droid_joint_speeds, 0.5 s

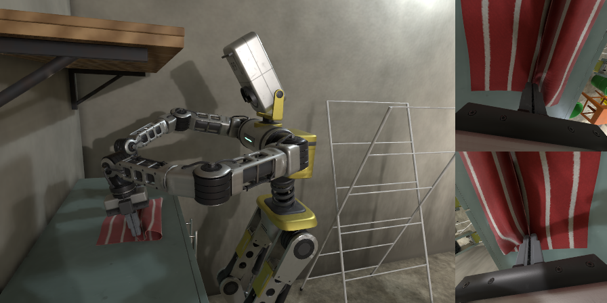R joints 100 7 -116 61 -59 82 -43, 501 -44 22, -21 0 -98, 98 -1 -21, 2. L joints 82 29 -83 72 90 -100 132, 503 174 23, -21 0 -98, -98 1 21, 2. Torso joints 404. Base. Camera 436 929 442, -25 -94 -23, -97 25 4

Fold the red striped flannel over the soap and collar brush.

[0.00, 0.00, 0.00, 0.00, 0.00, 0.00, 0.00, 0.87, 0.00, 0.00, 0.00, 0.00, 0.00, 0.00, 0.00, 0.88, 0.000, 0.000, 0.000, 0.000]
